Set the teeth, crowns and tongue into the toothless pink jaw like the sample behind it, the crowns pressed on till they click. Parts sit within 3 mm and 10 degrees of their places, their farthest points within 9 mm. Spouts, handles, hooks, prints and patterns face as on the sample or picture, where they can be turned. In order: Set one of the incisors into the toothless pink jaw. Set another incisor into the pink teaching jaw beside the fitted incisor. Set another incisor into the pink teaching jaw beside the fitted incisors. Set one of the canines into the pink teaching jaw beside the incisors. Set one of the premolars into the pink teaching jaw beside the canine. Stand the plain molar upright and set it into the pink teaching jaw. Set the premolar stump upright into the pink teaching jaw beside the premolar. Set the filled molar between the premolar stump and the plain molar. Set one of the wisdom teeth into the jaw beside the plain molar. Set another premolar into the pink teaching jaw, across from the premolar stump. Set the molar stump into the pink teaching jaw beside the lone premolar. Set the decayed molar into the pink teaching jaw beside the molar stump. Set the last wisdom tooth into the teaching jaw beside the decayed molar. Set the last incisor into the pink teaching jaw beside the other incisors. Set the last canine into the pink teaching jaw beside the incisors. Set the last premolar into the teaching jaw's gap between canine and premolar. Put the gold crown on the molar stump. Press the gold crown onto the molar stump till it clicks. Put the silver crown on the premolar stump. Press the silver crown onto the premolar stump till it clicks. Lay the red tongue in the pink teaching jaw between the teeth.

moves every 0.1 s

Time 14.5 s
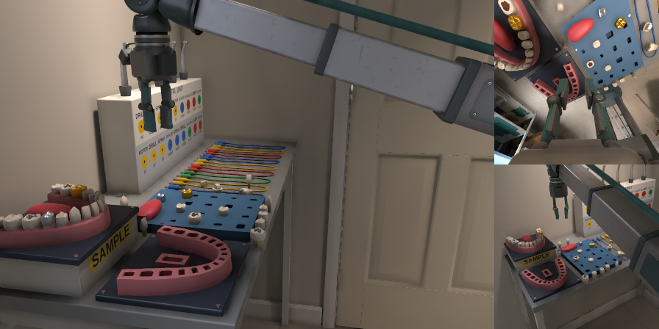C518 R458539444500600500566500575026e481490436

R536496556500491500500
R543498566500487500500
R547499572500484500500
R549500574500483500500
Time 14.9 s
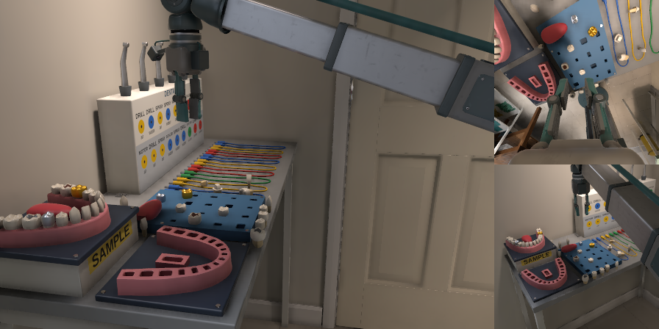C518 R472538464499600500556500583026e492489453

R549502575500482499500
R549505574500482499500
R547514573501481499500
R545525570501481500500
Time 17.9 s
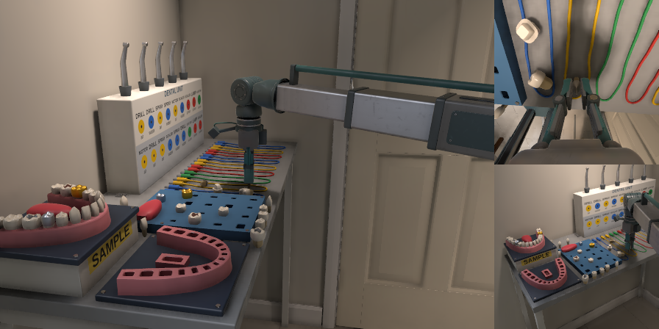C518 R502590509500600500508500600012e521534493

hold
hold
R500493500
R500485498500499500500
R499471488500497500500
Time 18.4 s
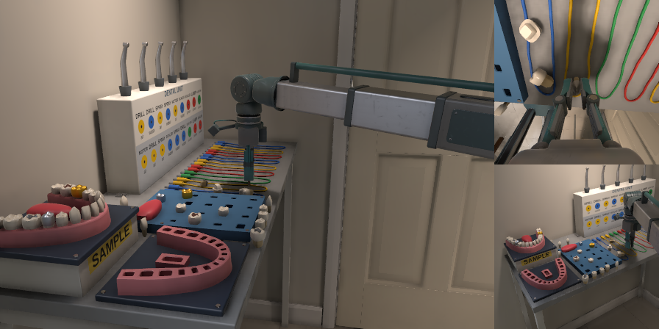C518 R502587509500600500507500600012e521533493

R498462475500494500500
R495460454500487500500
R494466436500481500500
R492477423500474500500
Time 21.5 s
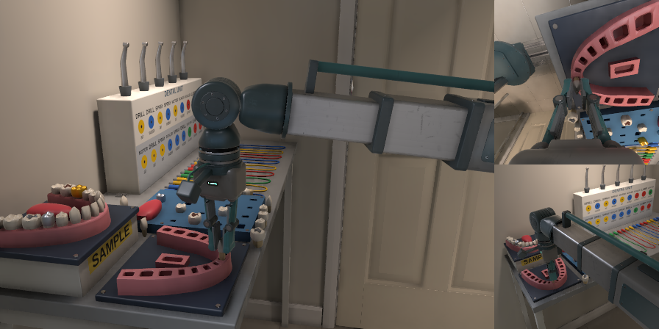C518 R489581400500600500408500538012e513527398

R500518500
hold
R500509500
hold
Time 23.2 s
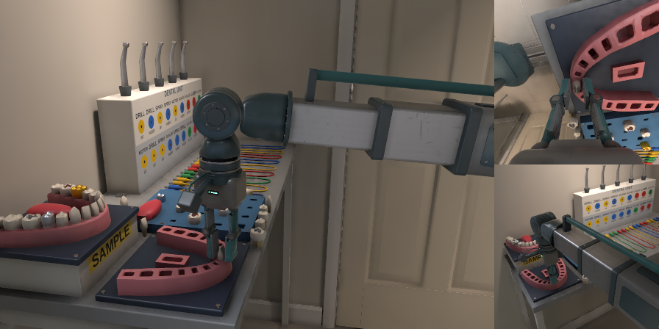C518 R489584400499600500408499538020e514530398

R500488500
R500479500
R502474504500500500506
R509476527500499500500
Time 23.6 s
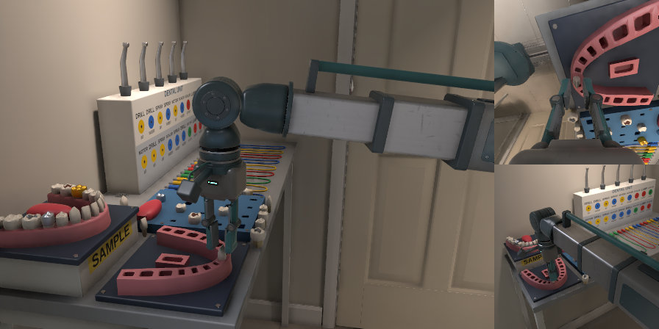C518 R489579400499600500408499538020e514526398

R517483552500497499500
R523491572500496500500
R526496578500495500500
R527499578500494500500
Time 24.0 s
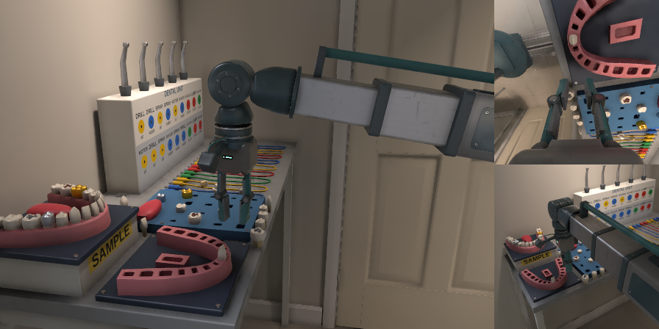C518 R495575419499600500406499535026e519522414

R527500578500494499500
R526500578500494499500
R526500578500494500500
R526502577501494500500
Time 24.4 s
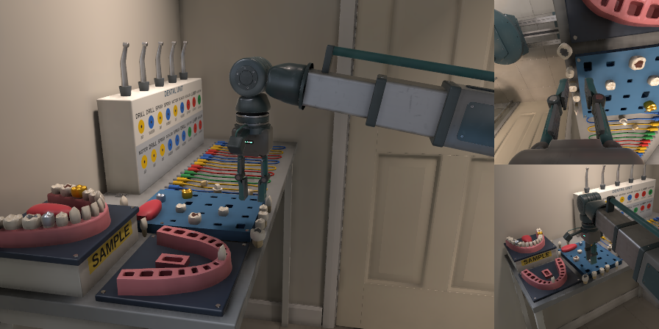C518 R504575443500600499404500529026e527522435

R525504575501494500500
R522512567
R518519556501497500500
R513523538
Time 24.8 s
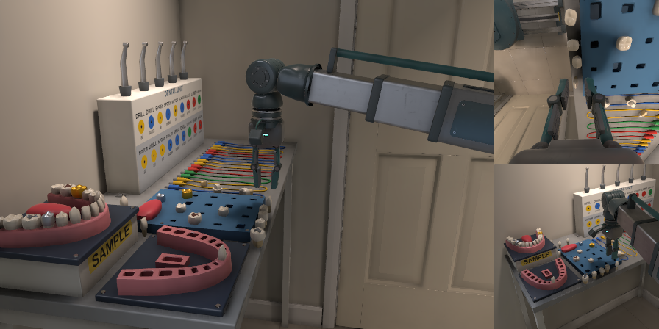C518 R511578465500600500403500524026e533524453

R507521521
R503514509
hold
hold
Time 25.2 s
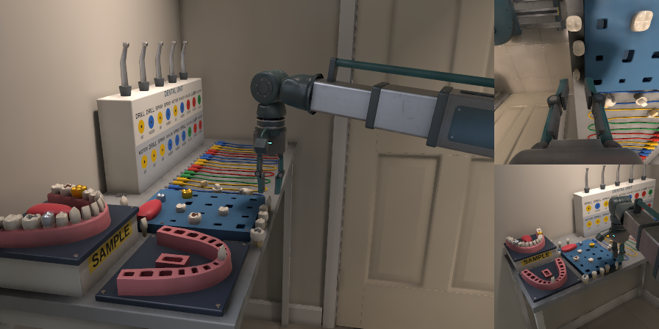C518 R513583470500600500403500523026e535529457

hold
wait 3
R500501499
hold
hold
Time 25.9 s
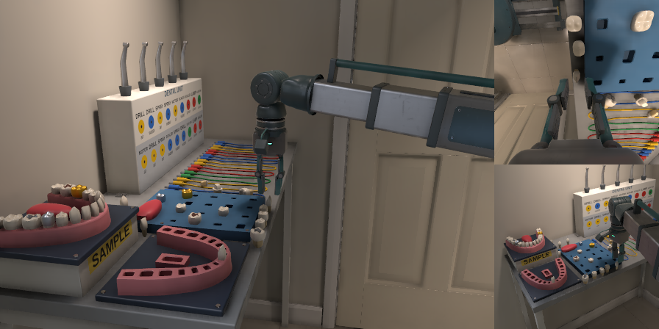C518 R513583470500600500403499523026e535529457

R500504500500501500500
R500507500500503500500
R500513500
R500516500
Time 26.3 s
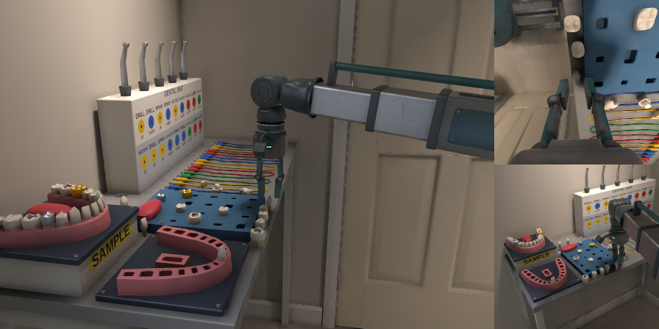C518 R513586470500600501403499525026e535530457

R500515500
R500511500500501500500
R500506500
hold
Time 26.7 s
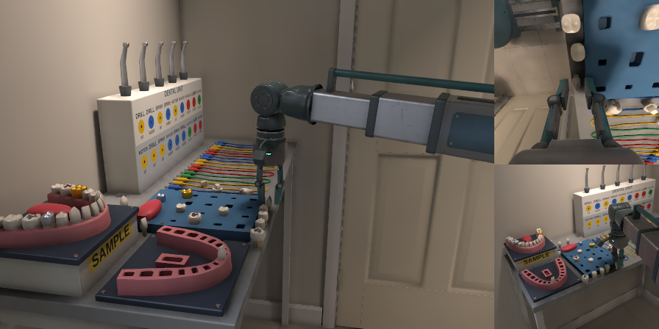C518 R513589470500600500403499526026e535534457

hold
R500501500500500500485
hold
hold
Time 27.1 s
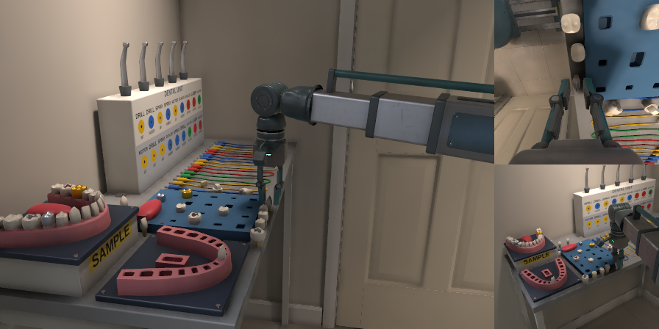C518 R513589470500600500403499526016e535534457

hold
hold
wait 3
R500493500
R499484498
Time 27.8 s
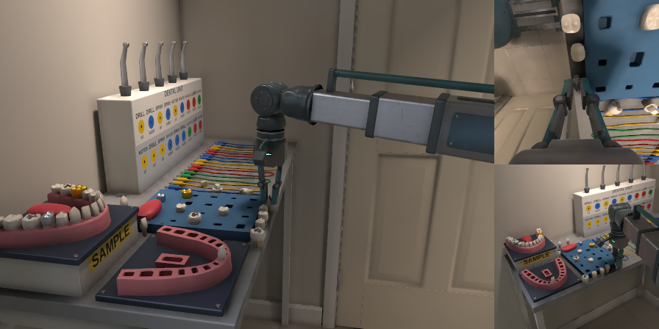C518 R513589470500600500403500526012e535534457

R496471489500499500500
R491461476500497500500
R485461455500495499500
R479467438500493500500
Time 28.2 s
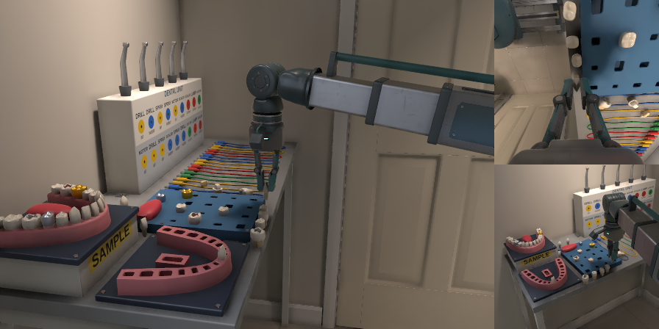C518 R510578462500600501403500523012e533525452

R474478425499492500500
R472487420499491500500
R472494417499490500500
R471498417500490500500
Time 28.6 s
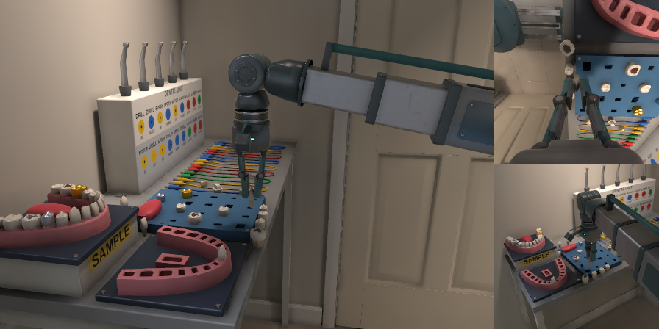C518 R501573437500600500401500513012e525521432

R471500417500491500500
R472501419500492500500
R476504429499493500500
R480508442
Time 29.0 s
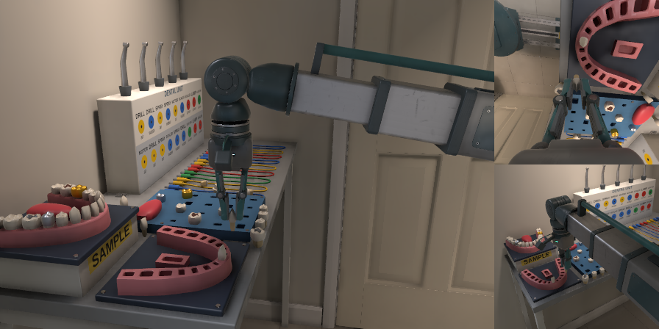C518 R492574413500600501400500504012e517521410

R487513463
R493516480
R497513492
hold
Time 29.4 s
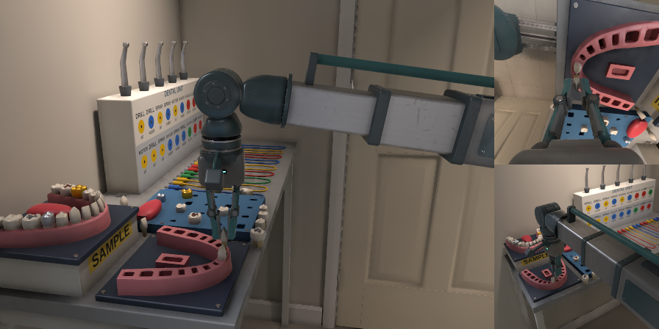C518 R489578405500600500400500503012e514524403

hold
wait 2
R501503500
R501507500500500501494
R501512500
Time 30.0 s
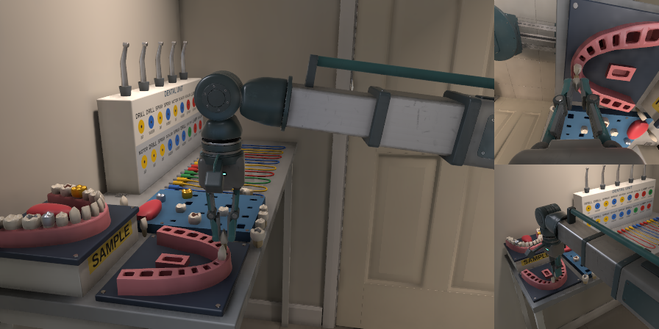C518 R489579405500600500400500503012e514525403

R500517500
R500518500
R500518500
R500513500
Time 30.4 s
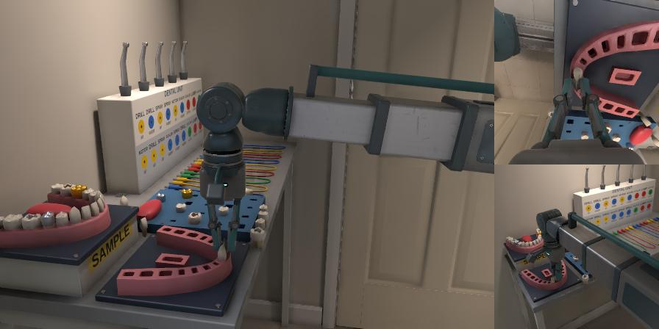C518 R489584405499600500400499503011e515529403

R500509500
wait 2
R500504500
R500502500500500500510
R500501500500500500508
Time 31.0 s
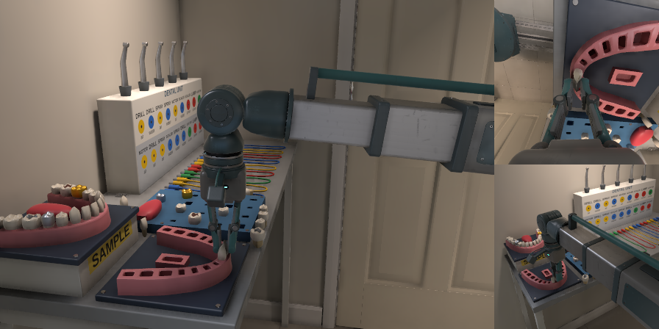C518 R490584405499600500400499503012e515530403

hold
hold
R500498500
R500496500
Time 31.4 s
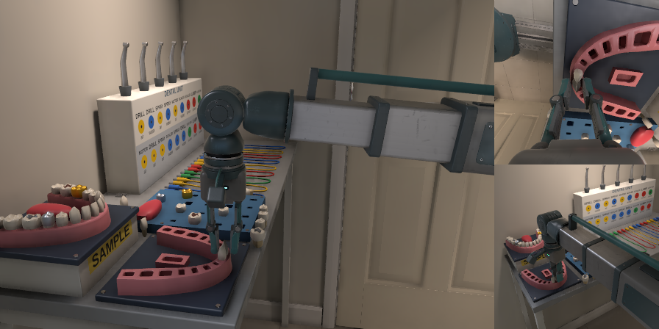C518 R490584405499600500400499503019e515530403

R500492500
R500486500500500499500
R500482500
R502483500
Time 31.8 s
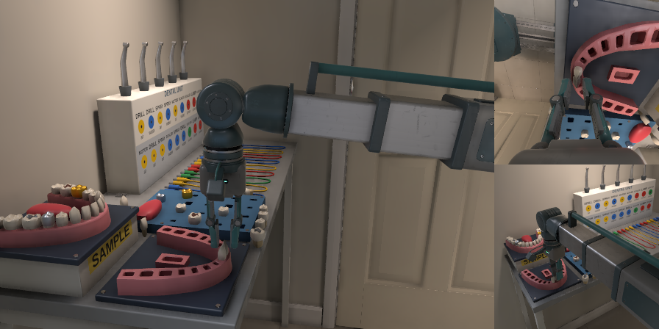C518 R490581405499600500400499503019e515527403

R504487500
R504493500
hold
R501499500
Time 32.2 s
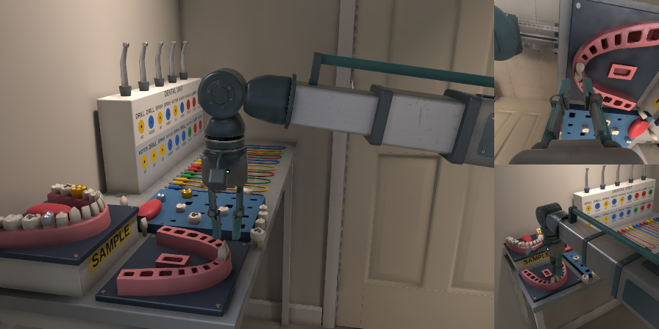C518 R491578405500600500400500503019e515524403

R500500500500500500481
hold
R500500500
hold
hold
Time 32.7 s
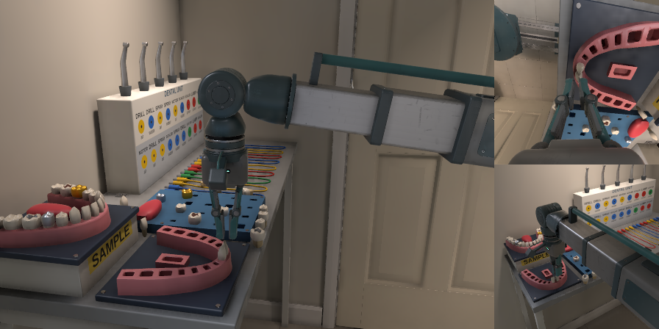C518 R491578405500600500400500503002e515524403

hold
hold
R500503500
R500506500
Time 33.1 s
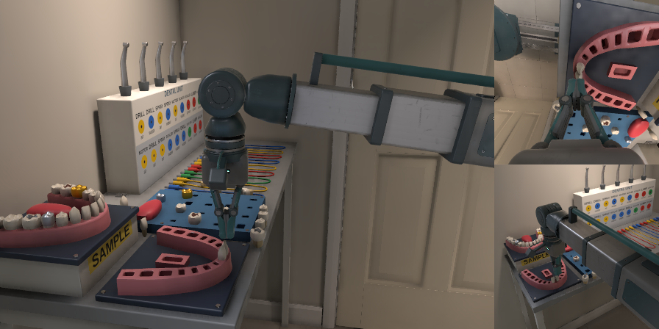C518 R491578405500600500400500503000e515524403

R500510500
R500512500
R500513500
R500512500
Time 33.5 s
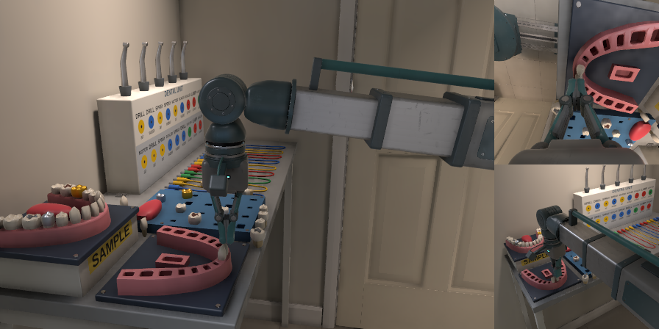C518 R491580405499600500400499503000e515526403

hold
R500512500
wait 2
R500506500
R500499500
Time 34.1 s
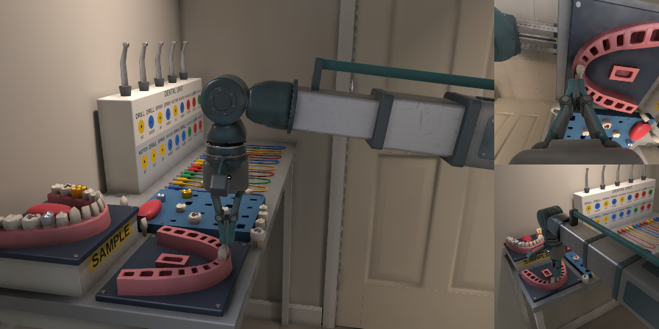C518 R491580405499600500400499503000e516526403

R500489500
R498479501500500499522
R489477510500502499500
R476483522499505500500
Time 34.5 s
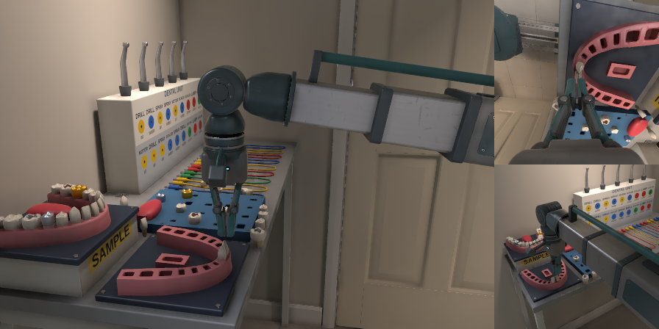C518 R490575406500600500400500503006e515522403

R461493535497510500500
R451498544495514500500
R445500549492517501500
R442500552491518502500
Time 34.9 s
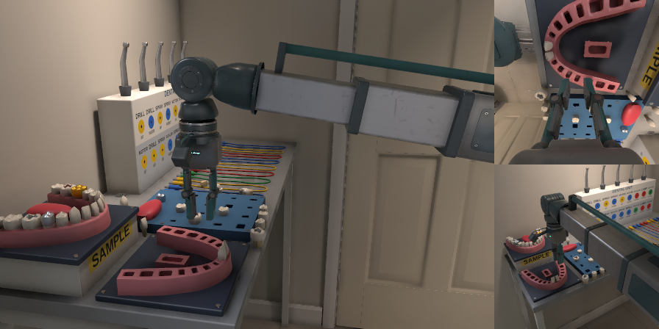C518 R477574418499600495401500516022e501520416

R440500553489519503500
R441500553489518503500
R445501548489517504500
R451504542490514504500
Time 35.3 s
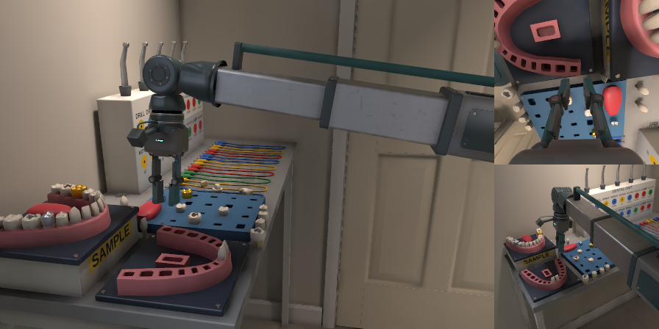C518 R458574435494599484406500535022e486521437

R462513529492511504500
R472522517494508503500
R483525506
R491522500
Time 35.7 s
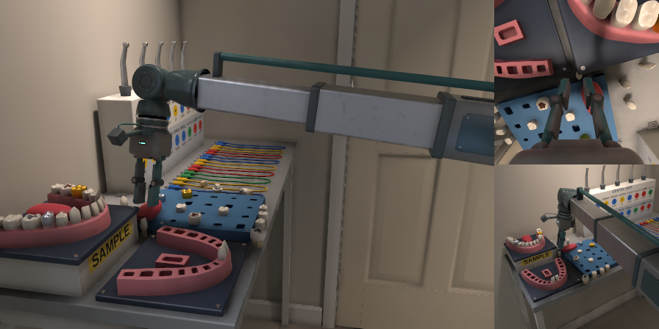C518 R448579442489597477411500545022e478526447

R497515498
hold
hold
R500501500
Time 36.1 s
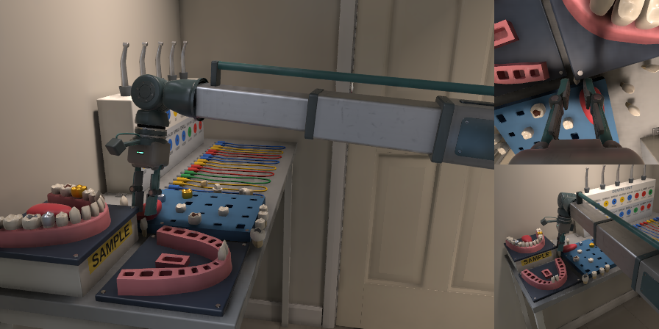C518 R447582442488597477411500545022e478529447

hold
hold
R499503499500503500500
R498507497500506500500
R498513496500507500500
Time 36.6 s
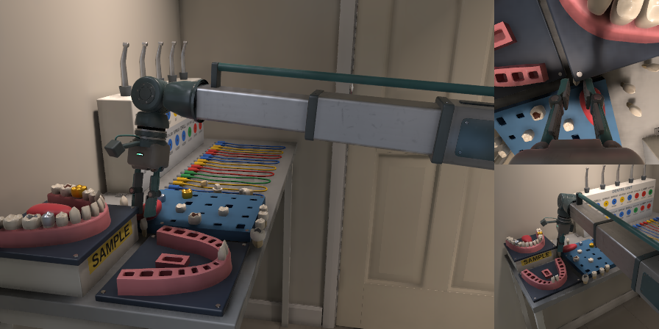C518 R447584442487597477413500548022e478530447

R498517495
R498516496
R498513497
hold
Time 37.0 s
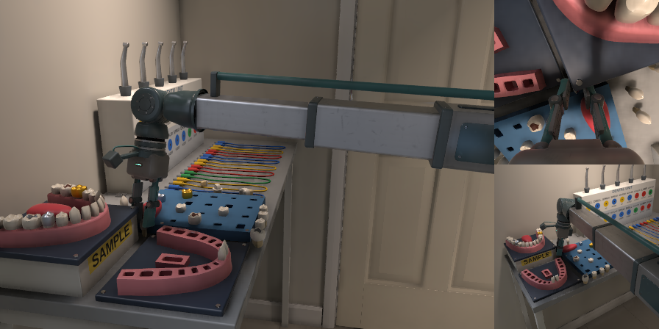C518 R446588440487597478414500551022e478534445

hold
hold
R500500499500500500489
hold
hold
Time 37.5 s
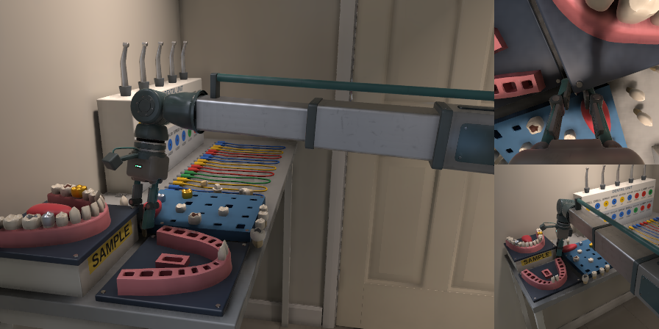C518 R446589440487597478414500551016e477535445

R500500500
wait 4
R501493501
R503484503
R506467506500501500500
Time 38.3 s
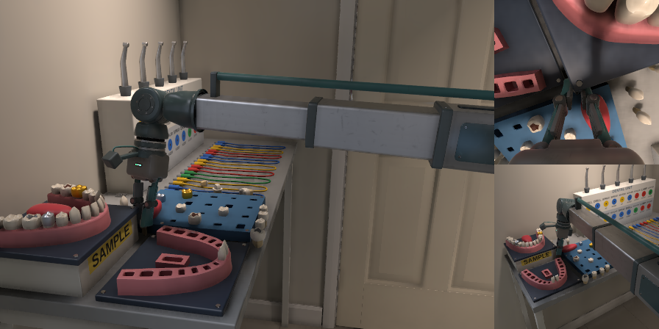C518 R446587440487597478414500551012e478534445

R510454507500502500500
R517448499500503500500
R525451487500504500500
R536465468500505500500
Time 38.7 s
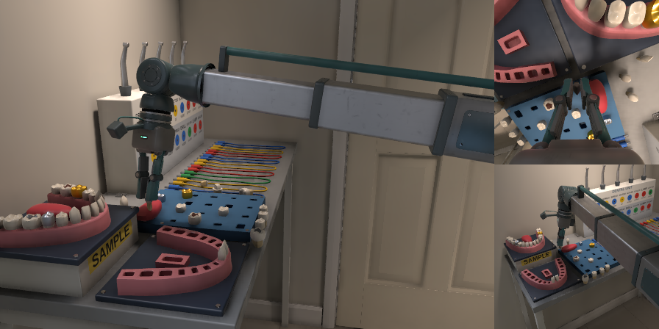C518 R451573441486597478416500554012e482521445

R544480452500506500500
R550491439500507500500
R553497434500508500500
R554499432500508500500
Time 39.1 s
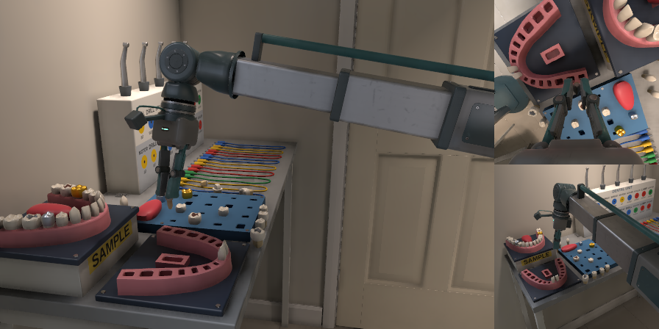C518 R465567424484597480420499559012e498517429

R553500433499507500500
R549500437499506500500
R543503445499505500500
R532514460
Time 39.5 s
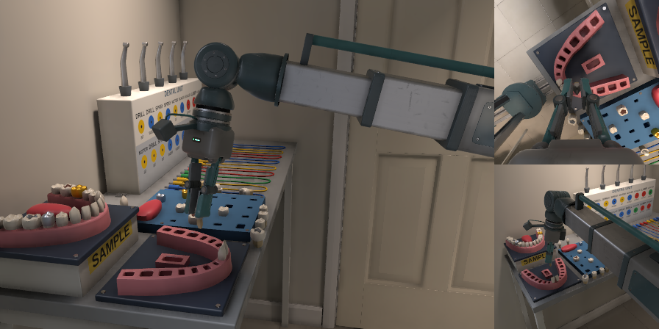C518 R481567403483597481424499565012e515517410

R521526474500503499500
R511530486
R505527494
R502517498500500500500
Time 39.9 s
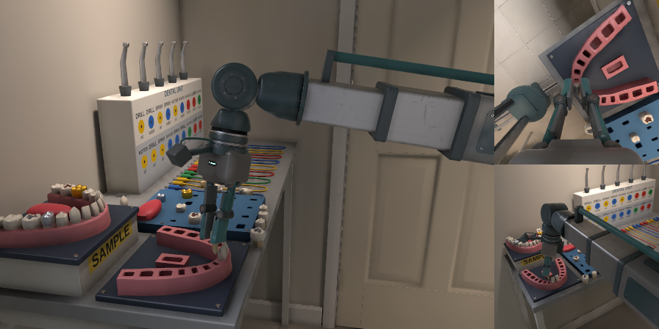C518 R486575396483597481426500567012e520524404

hold
R500503500
hold
hold
